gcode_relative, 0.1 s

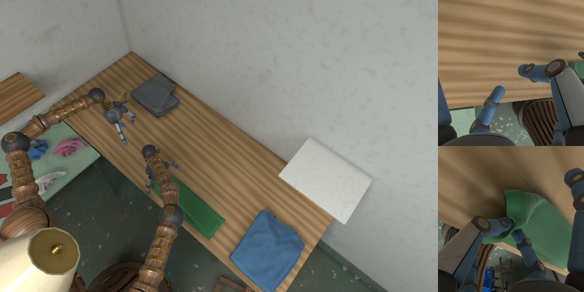R 656 261 863, 0 -20 -98, 1 -98 20, 5, tips 0 -11 179, 115 0 177, 0 13 180, -116 0 177. L 723 607 1037, 26 -21 -94, 72 -61 34, 41, tips 0 30 179, 146 0 157, 0 -30 179, -146 0 157. Base. Camera 295 -377 2520, 40 29 -87, 66 -75 6

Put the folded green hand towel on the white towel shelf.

T1 G91 G1 X-0.1 Y-5.9 Z8.8 A0.3 B-0.1 C0.0 S0.0
T2 G91 G1 X0.0 Y0.0 Z0.0 A0.0 B0.0 C0.0 S41.1
